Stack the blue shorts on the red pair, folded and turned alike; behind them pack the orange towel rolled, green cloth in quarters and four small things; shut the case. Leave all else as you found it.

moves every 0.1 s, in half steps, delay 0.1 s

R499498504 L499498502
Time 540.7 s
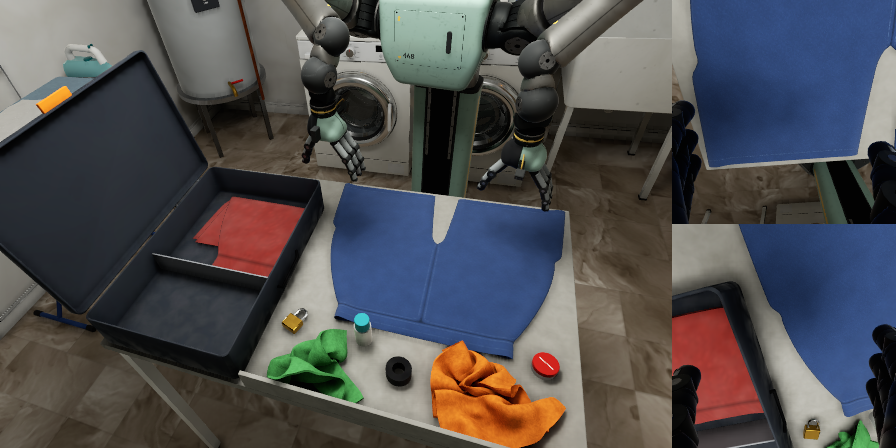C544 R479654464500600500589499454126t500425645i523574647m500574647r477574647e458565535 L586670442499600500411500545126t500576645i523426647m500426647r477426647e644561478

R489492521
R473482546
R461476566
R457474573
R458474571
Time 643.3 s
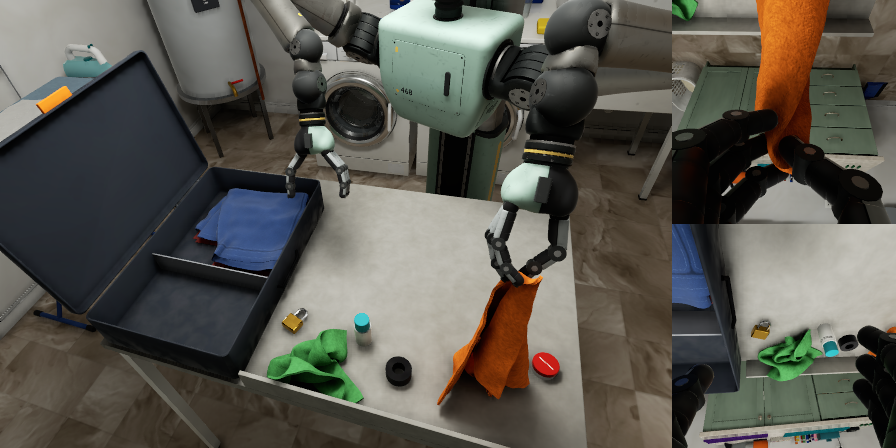C544 R471653438500584445599494491111t500435645i523563647m500563647r477563647e437561536 L550615342476579444592501462002t500505644i523486643m500485648r477499645e635574402

R491510515487466499500e457568557 L498472517491506504500
R491508515485466500500e463570555 L498472515490504502500
R491508515487466499500e470562551 L498472517490504502500m500521492
R491506513487466499500 L496470517491506504500
R491508513487464499500 L498472517491506504500
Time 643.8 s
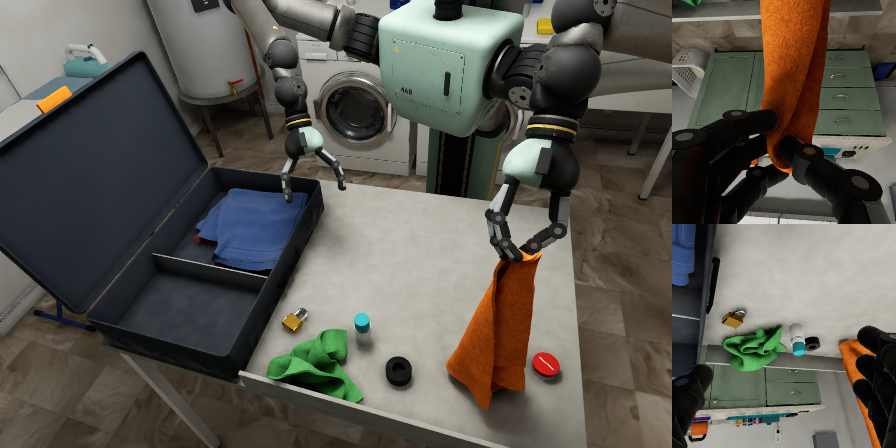C544 R469656441518577439597495523111t500435645i523563647m500563647r477563647e426578551 L550608346471573439591500457002t500505644i523486643m500485648r477499645e638574404

R491508513486464502500 L498472517489506505500
R491508513486466502500 L498474517491506504500
R492508510487470499500e491540521 L498474515491506504500
R496504507494480500500e492532510 L499482511
hold
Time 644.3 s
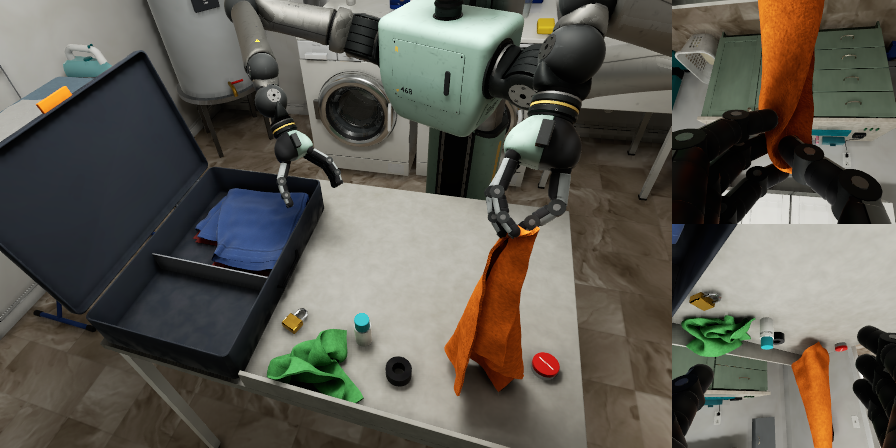C544 R467658444537570439585500552111t500435645i523563647m500563647r477563647e423588560 L549601350464567434588500452002t500505644i523486643m500485648r477499645e642576405

hold
hold
hold
hold
hold
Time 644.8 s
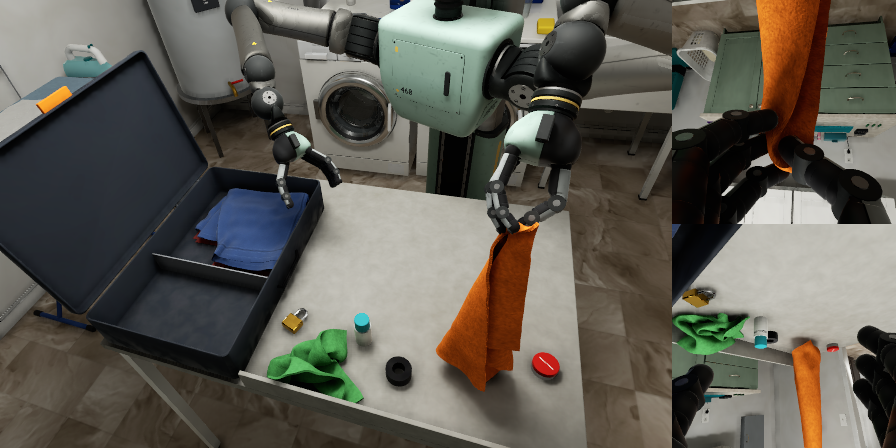C544 R467658444539570440584500555111t500435645i523563647m500563647r477563647e423590560 L549600350464566434588500452002t500505644i523486643m500485648r477499645e642576405

hold
hold
hold
hold
hold
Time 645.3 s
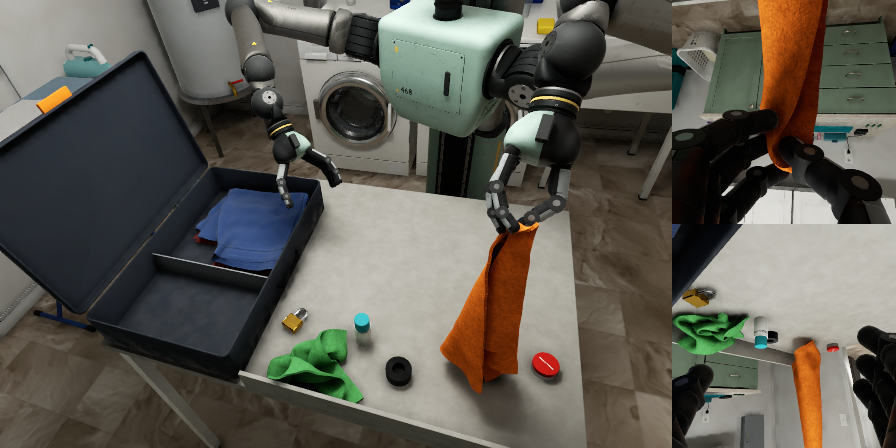C544 R467658444539570440584500555111t500435645i523563647m500563647r477563647e423590560 L549600350464566434588500452002t500505644i523486643m500485648r477499645e642576405

hold
hold
hold
hold
hold
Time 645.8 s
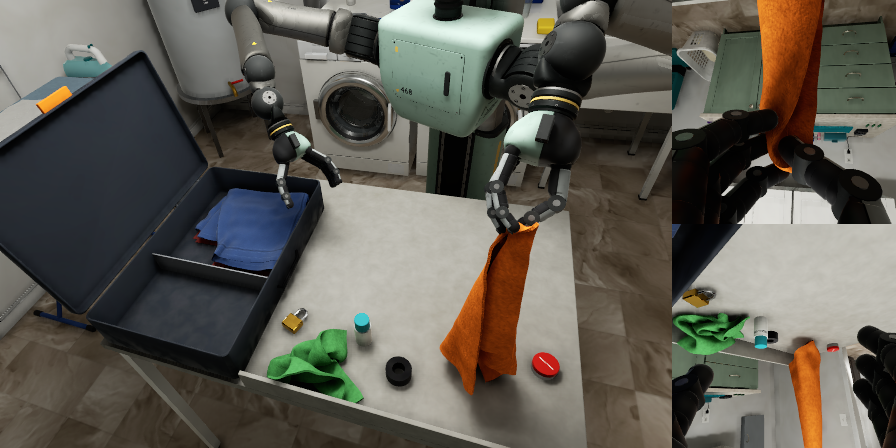C544 R467658444539570440584500555111t500435645i523563647m500563647r477563647e423590560 L549600350464566434588500452002t500505644i523486643m500485648r477499645e642576405

hold
B499499500
B492494501
B480487503
B468479505
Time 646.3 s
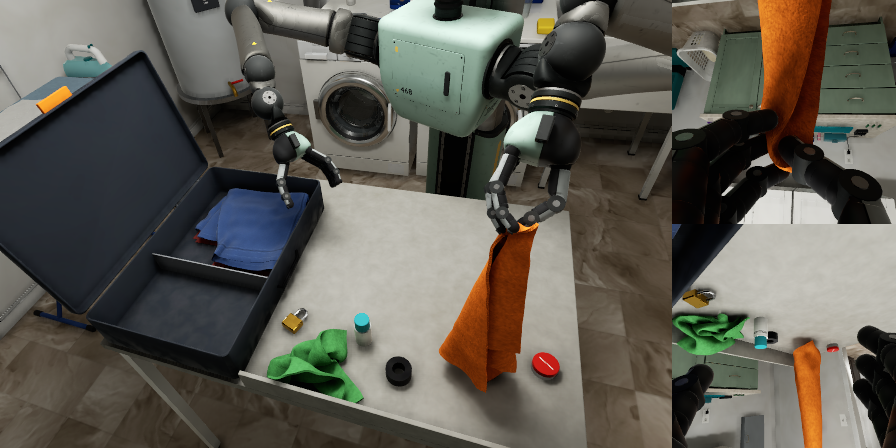C544 R467658445539570440584500555111t500435645i523563647m500563647r477563647e423590562 L549601350464566434588500452002t500505644i523486643m500485648r477499645e642576407

B459472506
R501496512 B453468507
B452468507
B454469506
B459472506
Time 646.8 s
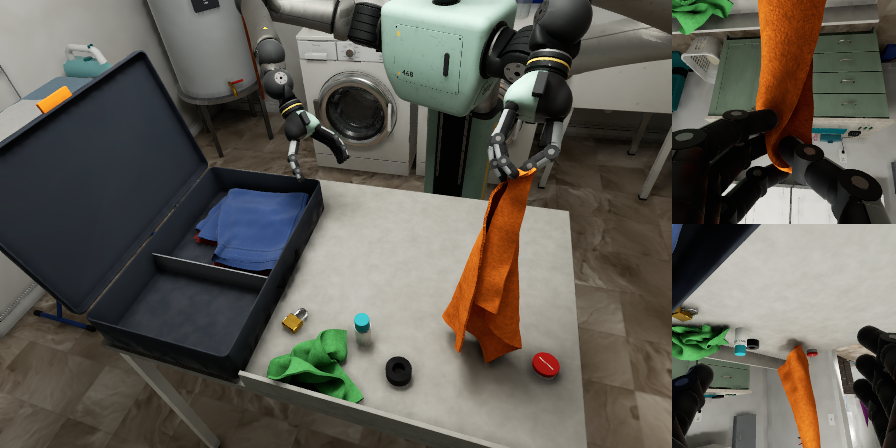C544 R472658470540570441582501557111t500435645i523563647m500563647r477563647e425590585 L556599378465566433589500454002t500505644i523486643m500485648r477499645e648576435

B468479505
B481487503
B492494501
hold
hold
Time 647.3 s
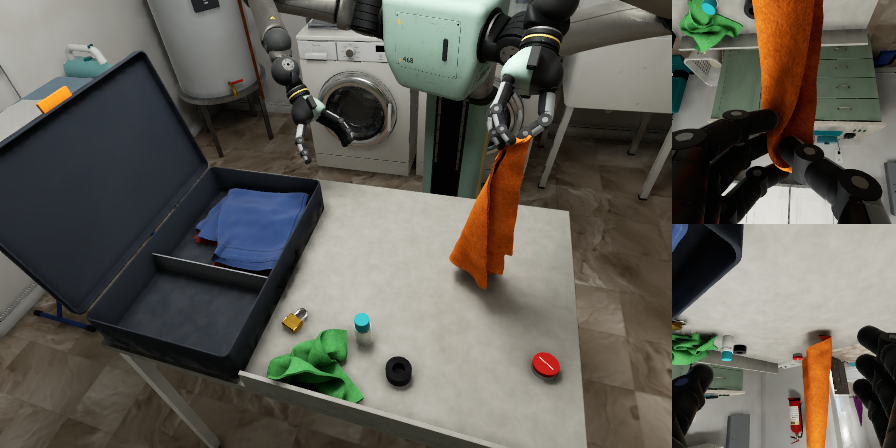C544 R475658487541569441582500558111t500435645i523563647m500563647r477563647e426590600 L560600396466566432590500455002t500505644i523486643m500485648r477499645e651576453

hold
hold
hold
hold
hold
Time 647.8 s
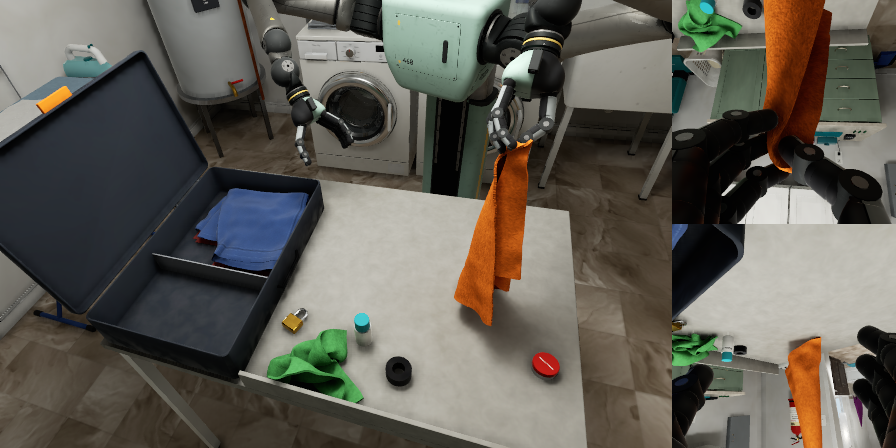C544 R475658485541570441581500558111t500435645i523563647m500563647r477563647e426590600 L560600394466566433589500455002t500505644i523486643m500485648r477499645e651576453

hold
hold
hold
hold
hold
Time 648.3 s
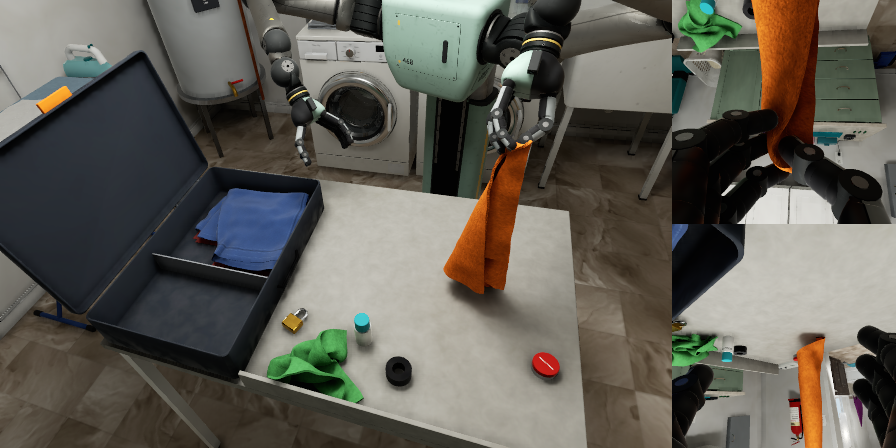C544 R475658485541570442581500558111t500435645i523563647m500563647r477563647e426590600 L560600394466566433589500455002t500505644i523486643m500485648r477499645e651576453

hold
hold
hold
hold
hold
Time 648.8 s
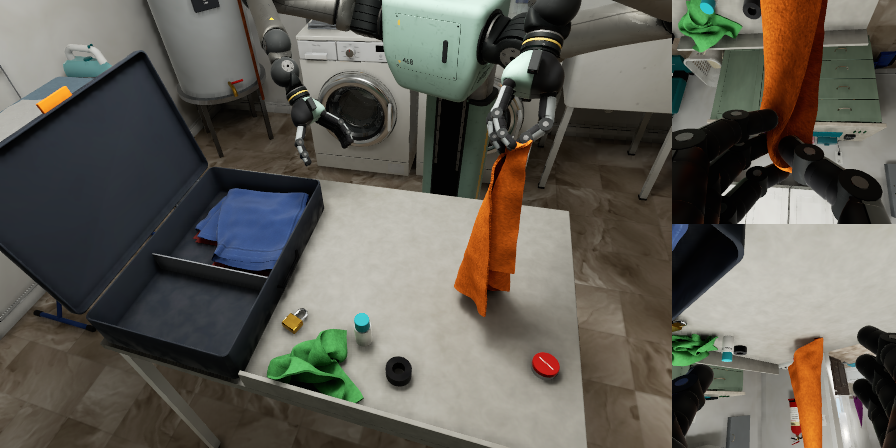C544 R475658485541570442582500558111t500435645i523563647m500563647r477563647e426590600 L560600394466566433589500455002t500505644i523486643m500485648r477499645e651576453

hold
hold
hold
hold
hold
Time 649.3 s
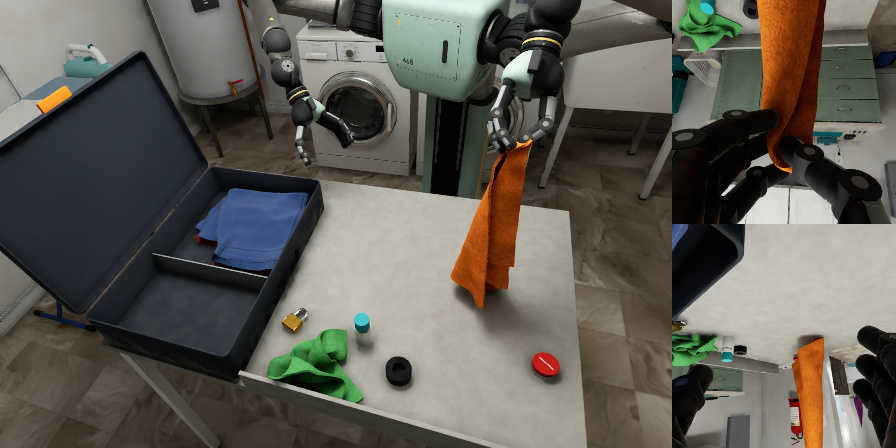C544 R475658485541570442581500558111t500435645i523563647m500563647r477563647e426590600 L560600394466566433589500455002t500505644i523486643m500485648r477499645e651576453

hold
hold
hold
hold
hold
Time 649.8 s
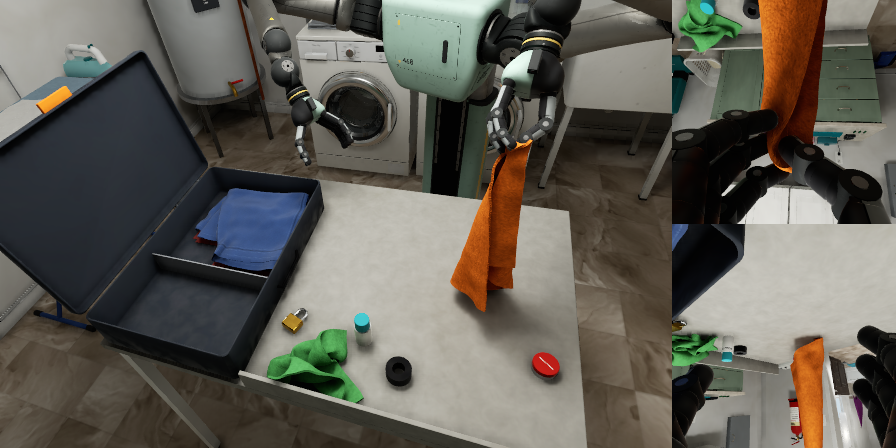C544 R475658485541570442581500558111t500435645i523563647m500563647r477563647e426590600 L560600394466566433589500455002t500505644i523486643m500485648r477499645e651576453

hold
hold
hold
hold
hold
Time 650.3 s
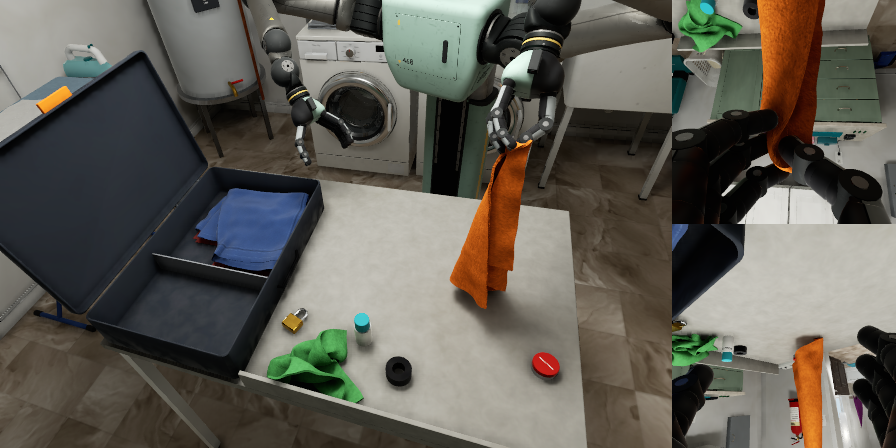C544 R475658485541570442582500558111t500435645i523563647m500563647r477563647e426590600 L560600394466566433589500455002t500505644i523486643m500485648r477499645e651576453

hold
hold
hold
hold
hold
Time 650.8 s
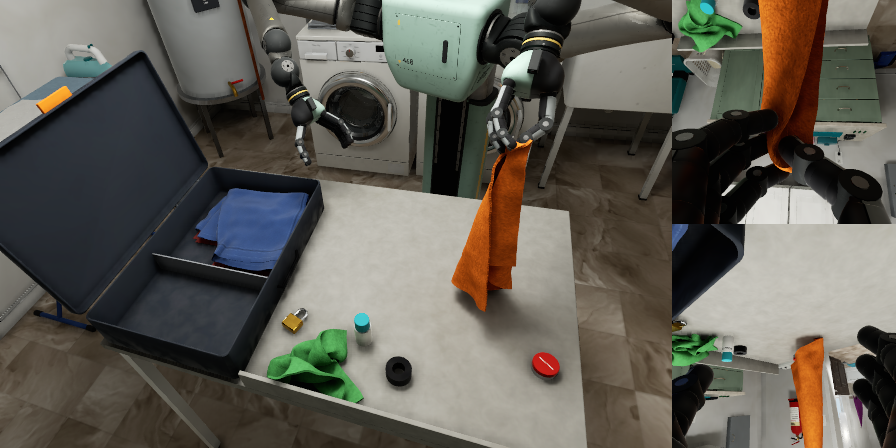C544 R475658485541570442582500558111t500435645i523563647m500563647r477563647e426590600 L560600394466566433589500455002t500505644i523486643m500485648r477499645e651576453

hold
hold
hold
hold
hold
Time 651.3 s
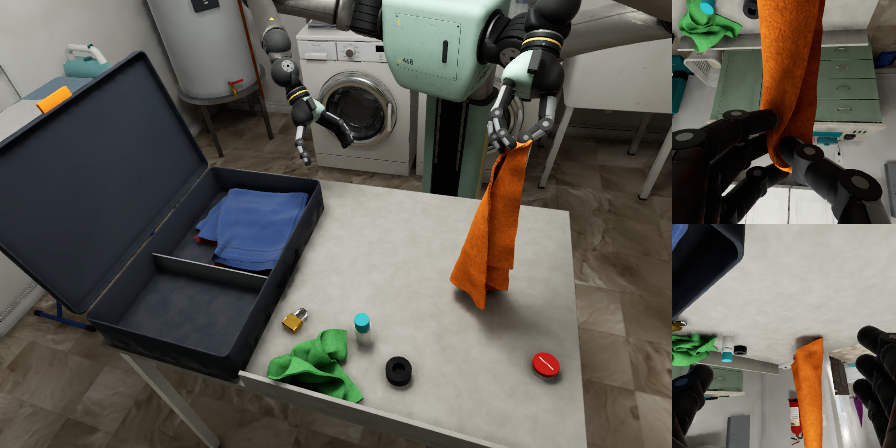C544 R475658485541570442582500558111t500435645i523563647m500563647r477563647e426590600 L560600394466566433589500455002t500505644i523486643m500485648r477499645e651576453

hold
hold
hold
hold
hold
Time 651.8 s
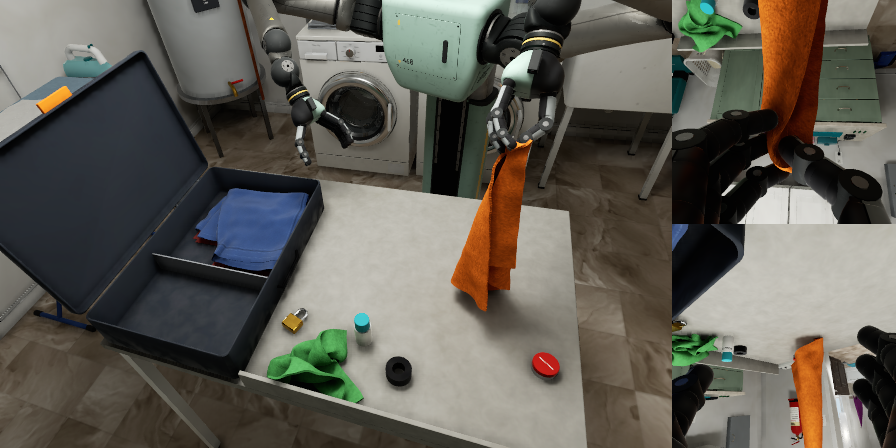C544 R475658485541570442582500558111t500435645i523563647m500563647r477563647e426590600 L560600394466566433589500455002t500505644i523486643m500485648r477499645e651576453

hold
hold
hold
hold
hold
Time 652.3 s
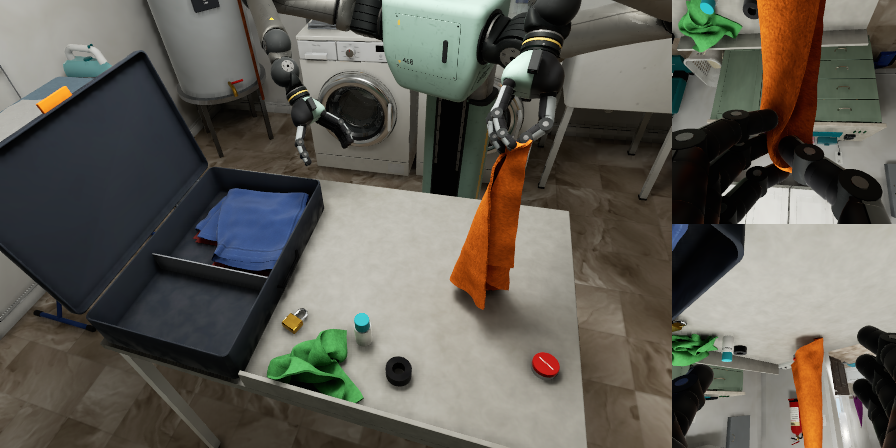C544 R475658485541570442582500558111t500435645i523563647m500563647r477563647e426590600 L560600394466566433589500455002t500505644i523486643m500485648r477499645e651576453

hold
hold
hold
hold
hold
hold
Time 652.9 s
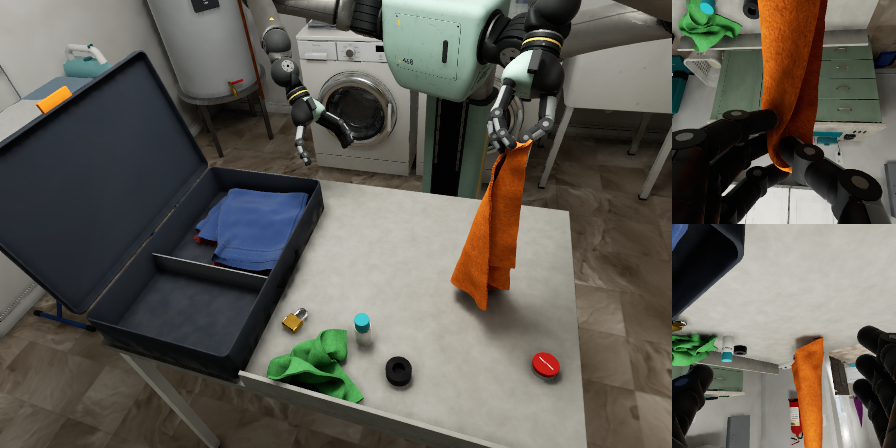C544 R475658485541570442582500558111t500435645i523563647m500563647r477563647e426590600 L560600394466566433589500455002t500505644i523486643m500485648r477499645e651576453

hold
L497494505494512491500
L493492506489522482500
L491490506488526476500
L491490506488526476500
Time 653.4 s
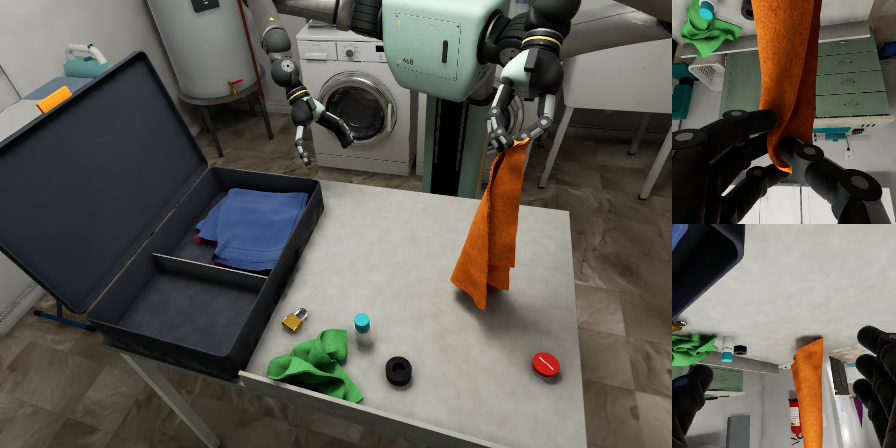C544 R475658485541570442581500558111t500435645i523563647m500563647r477563647e426590600 L559600395465565433585492448002t500505644i523486643m500485648r477499645e651576453

L491490506486526479500
L492490508486526479500
L492490508486528477500
L491490506486528477500
L491492506488526478500e497490503
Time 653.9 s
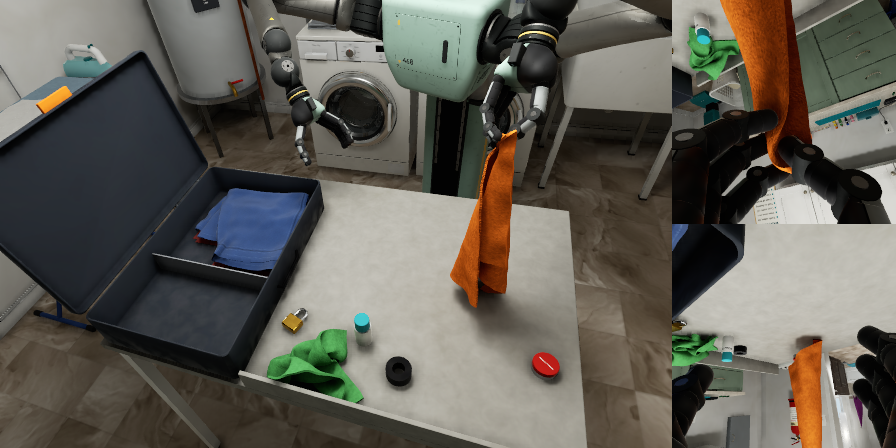C544 R475658485541570442581500558111t500435645i523563647m500563647r477563647e426590600 L557598396463565434566468432002t500505644i523486643m500485648r477499645e650575453

L492492508488526478500e497488505
L492492508486526479500
L492494508486526477500
L489494507488526476500
L489494507488526478500i500501500
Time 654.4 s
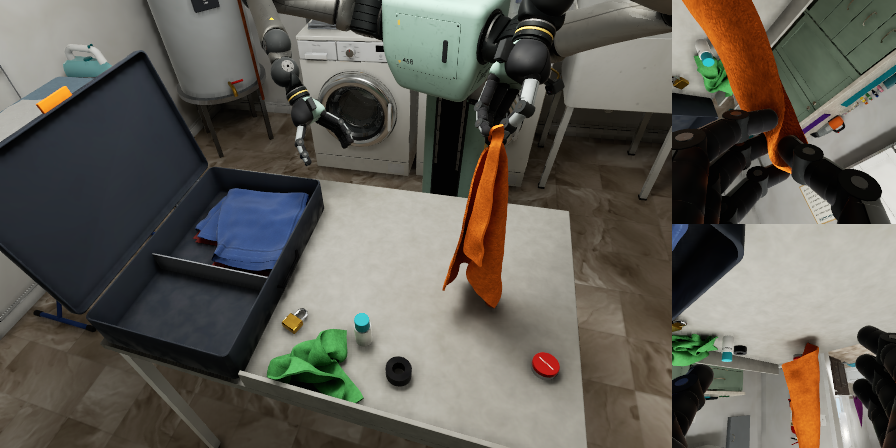C544 R475658485541570442582500558111t500435645i523563647m500563647r477563647e426590600 L554596397460565435539448424002t500504644i523486643m500485648r477500645e650573454

L490494509486526479500
L492494508486528479500
L492494508486528477500t500476485
L492496508486526479500
L490496509484524479500m500522491e495488503
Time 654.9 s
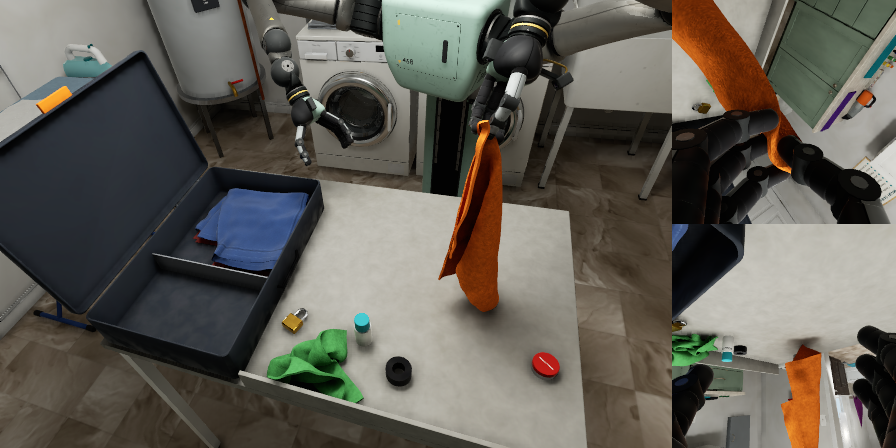C544 R475658485541570442582500558111t500435645i523563647m500563647r477563647e426590600 L551595399458566437507434426002t500504644i523487643m500484648r477500645e649572454

L490498509484526477500
L490496509484526479500
L488496509484526479500
L490496509484526479500
L490496511484526479500
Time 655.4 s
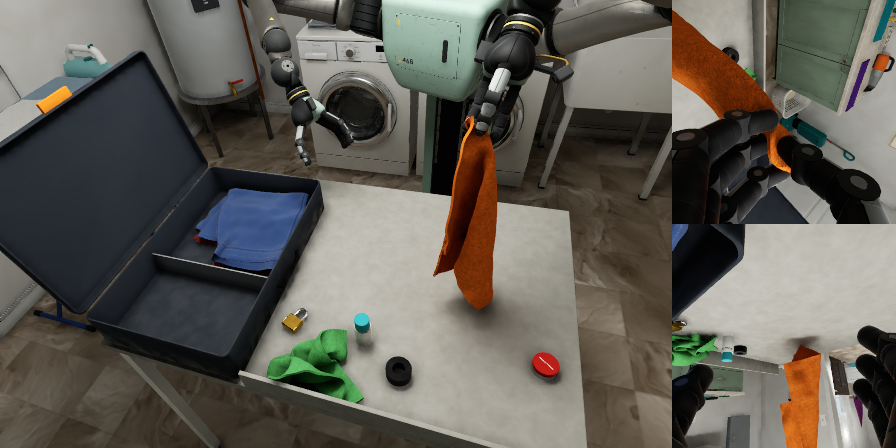C544 R475658485541570441582500558111t500435645i523563647m500563647r477563647e426590600 L548595400456565438477425438002t500504644i523487643m500484648r477500645e648570454

L490496511484526477500
L488498511484524477500
L488498509484526479500
L490496509486526479500
L492496508486526479500
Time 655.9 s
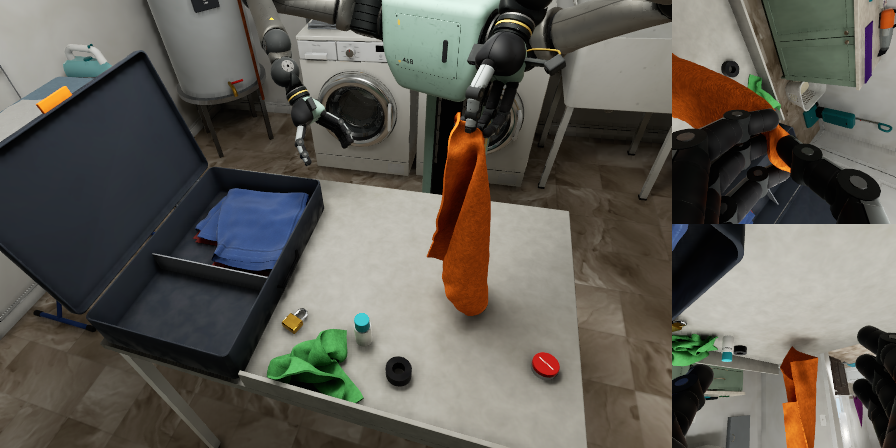C544 R475658485541570441582500558111t500435645i523563647m500563647r477563647e426590600 L545594402455565439448425458002t500503644i523487643m500484648r477500645e646569454

L490498509484526479500
L490498509484526479500e488500493
L490498509484524479500
L490498509484526479500
L490498509482526480500
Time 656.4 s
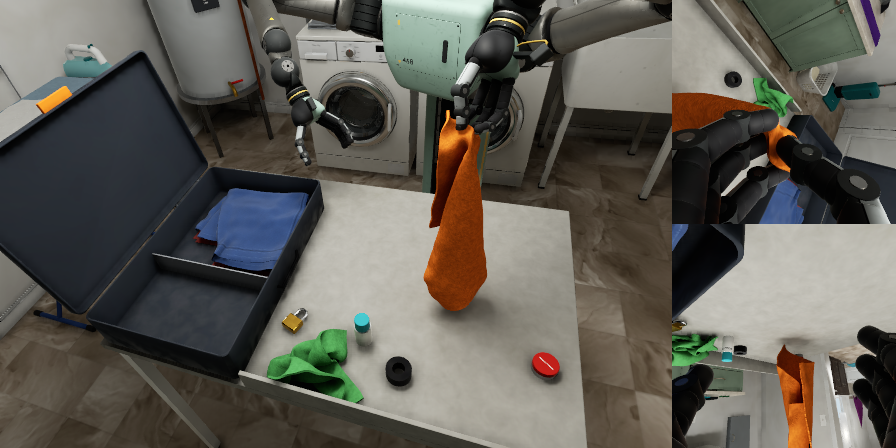C544 R475658485541570442582500558111t500435645i523563647m500563647r477563647e426590600 L542594404454566441427434483002t500503644i523487643m500484649r477500645e644568453

L492498508482526480500
L492498508482526480500
L489498507483526482500
L489498507482526480500
L491498506482526480500
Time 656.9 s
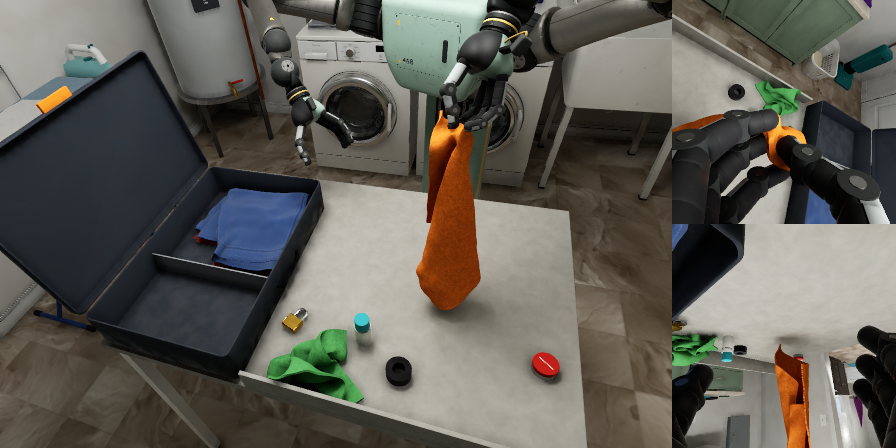C544 R475658485541570441582500558111t500435645i523563647m500563647r477563647e426590600 L539594406452565442415449512002t500503644i523487643m500484649r477500645e643567453

L492498508482526480500e497492503
L492500508483526482500e497492505
L492500508483526482500r500510495
L491500506482526480500
L491498504482526480500
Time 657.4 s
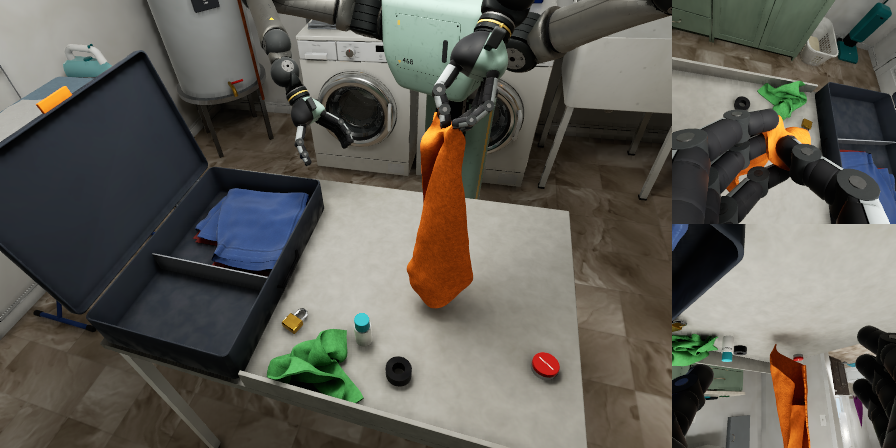C544 R475658485541570441582500558111t500435645i523563647m500563647r477563647e426590600 L536595407450565443414469541002t500503644i523487643m500483649r477500645e643566454

L489500507482526480500
L491500506482526480500e489506488
L491500506483526482500e488508487
L493500506485524483500m500524491
L497498505491514488500
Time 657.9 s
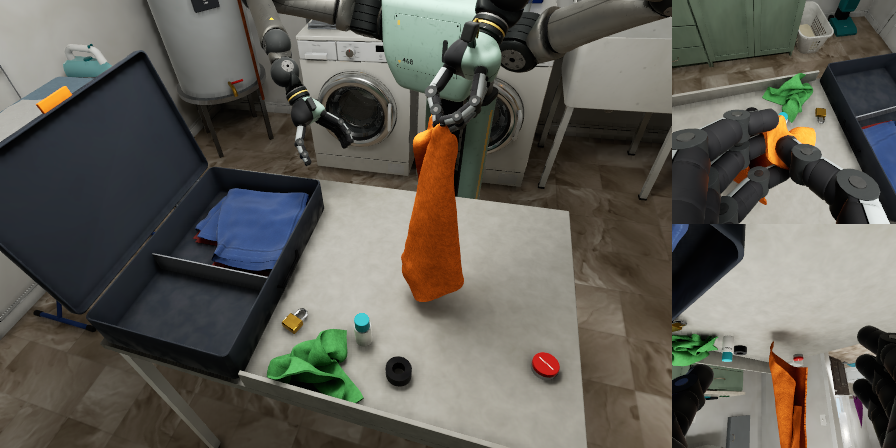C544 R474658485541570441582500558111t500435645i523563647m500563647r477563647e426590600 L533595408449566445423493564002t500503644i523487643m500483649r477500645e641566452

L499498504
hold
hold
hold
L502498501
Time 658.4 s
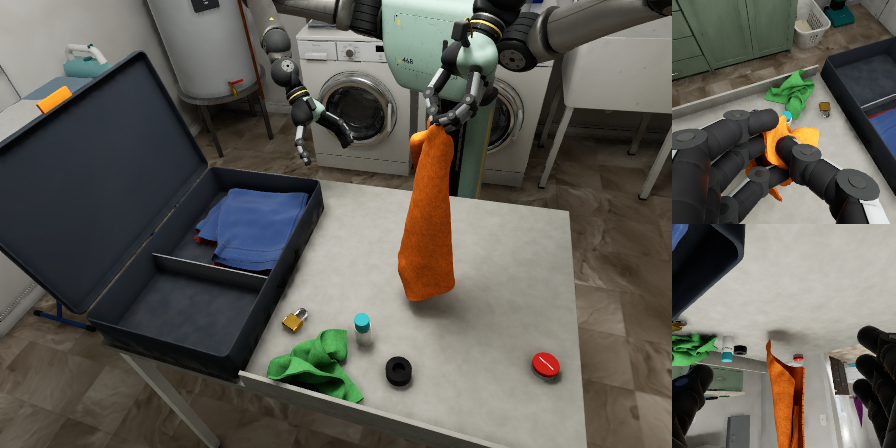C544 R475658485541570441581500558111t500435645i523563647m500563647r477563647e426590600 L532595408449566445427500568002t500503644i523487643m500483649r477501645e640565452

hold
L504498501
hold
hold
hold
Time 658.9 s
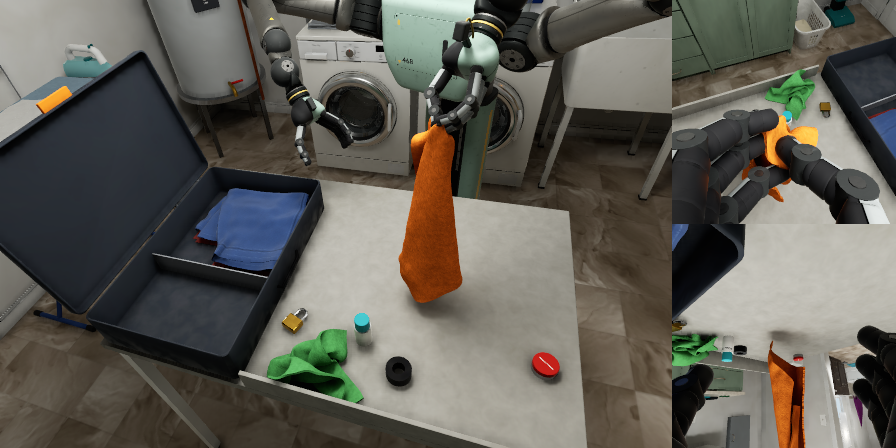C544 R475658485541570441582500558111t500435645i523563647m500563647r477563647e426590600 L532595408449566445427500568002t500503644i523487643m500483649r477501645e640566452

hold
hold
hold
hold
hold
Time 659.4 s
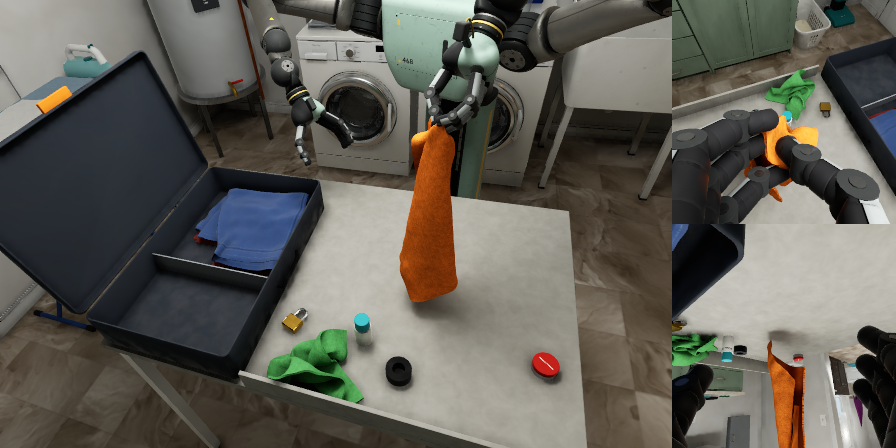C544 R475658485541570441582500558111t500435645i523563647m500563647r477563647e426590600 L532595408449566445427500568002t500503644i523487643m500483649r477501645e640566452

hold
hold
hold
hold
hold
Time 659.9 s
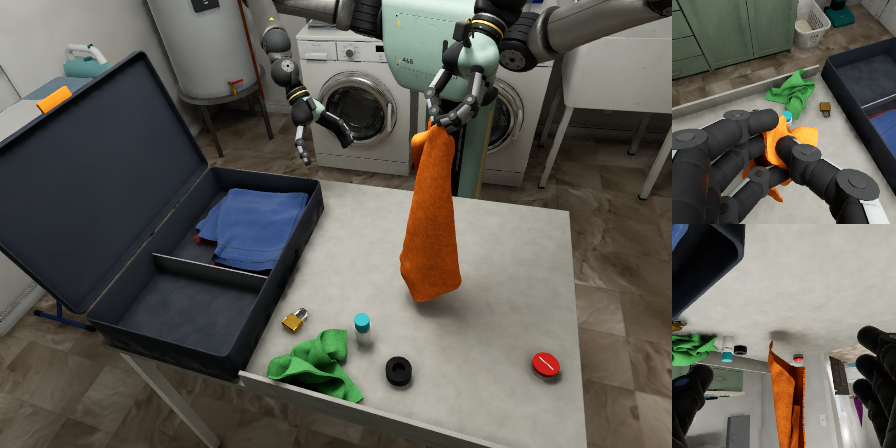C544 R475658485541570441582500558111t500435645i523563647m500563647r477563647e426590600 L532595408449566445427500568002t500503644i523487643m500483649r477501645e640565452

hold
hold
hold
hold
hold
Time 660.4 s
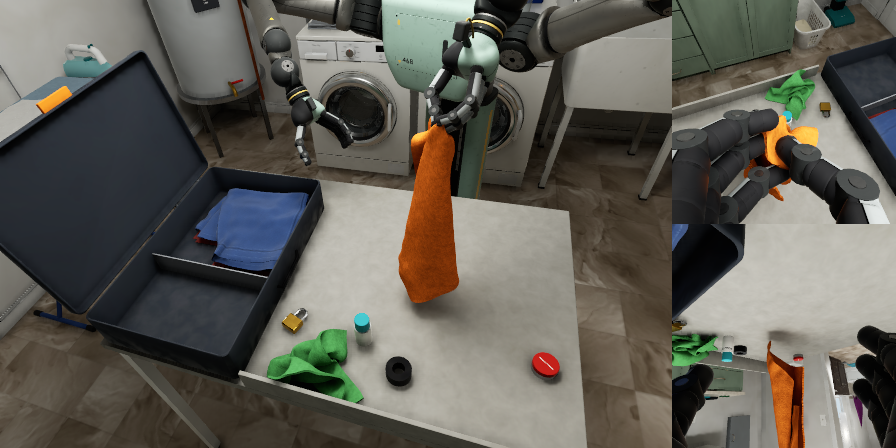C544 R475658485541570441582500558111t500435645i523563647m500563647r477563647e426590600 L532595408449566445427500568002t500503644i523487643m500483649r477501645e640565452

hold
hold
hold
hold
hold
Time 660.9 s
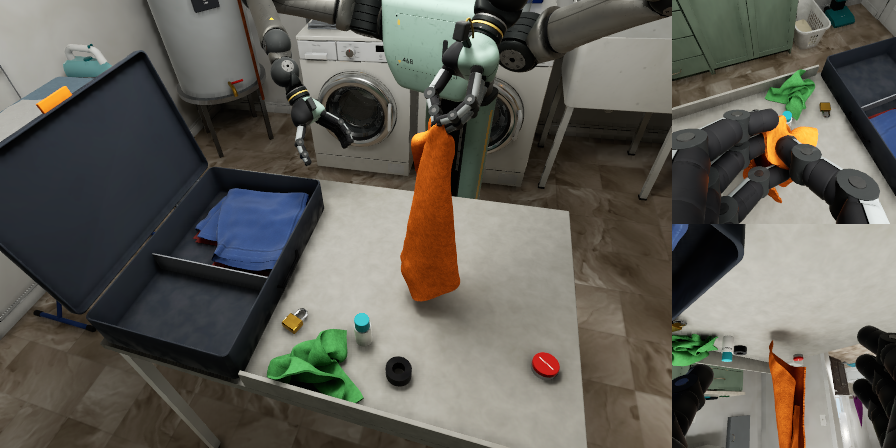C544 R475658485541570441582500558111t500435645i523563647m500563647r477563647e426590600 L532595408449566445427500568002t500503644i523487643m500483649r477501645e640565452

hold
hold
hold
hold
hold
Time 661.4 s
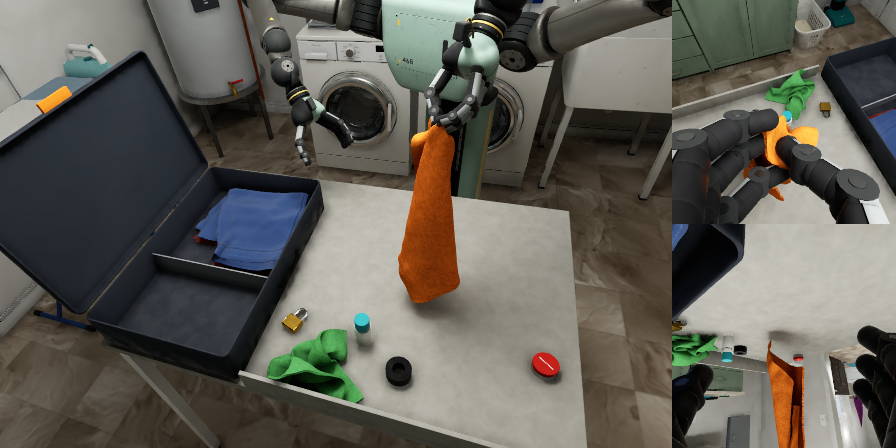C544 R475658485541570441582500558111t500435645i523563647m500563647r477563647e426590600 L532595408449566445427500568002t500503644i523487643m500483649r477501645e640565452

hold
hold
hold
hold
hold
